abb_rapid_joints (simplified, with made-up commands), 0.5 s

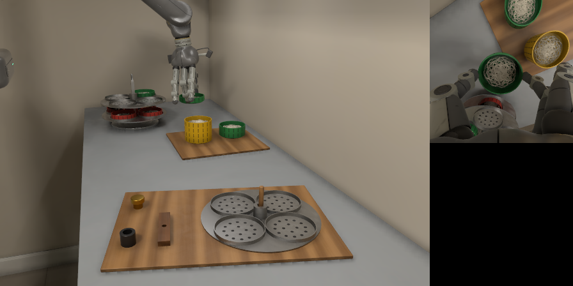R joints -28 57 -18 73 -2 56 120, 735 183 146, 11 -7 -99, -56 -83 -1, 91, tips 0 -60 176, 30 115 165, 0 54 178, -30 109 169. Torso joints 917. Base. Camera 277 -1125 434, 37 87 -33, 92 -39 -1
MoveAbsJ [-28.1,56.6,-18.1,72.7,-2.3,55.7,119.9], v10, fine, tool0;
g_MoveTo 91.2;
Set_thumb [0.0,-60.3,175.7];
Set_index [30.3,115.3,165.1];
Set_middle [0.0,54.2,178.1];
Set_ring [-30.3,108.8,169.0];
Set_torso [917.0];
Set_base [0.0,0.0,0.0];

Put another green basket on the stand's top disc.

MoveAbsJ [-41.7,49.6,-21.3,84.6,-0.9,53.2,133.2], v300, fine, tool0;
g_MoveTo 76.5;
Set_thumb [0.0,-57.1,175.9];
Set_index [30.3,115.9,164.8];
Set_middle [0.0,49.2,178.0];
Set_ring [-30.3,108.4,169.2];
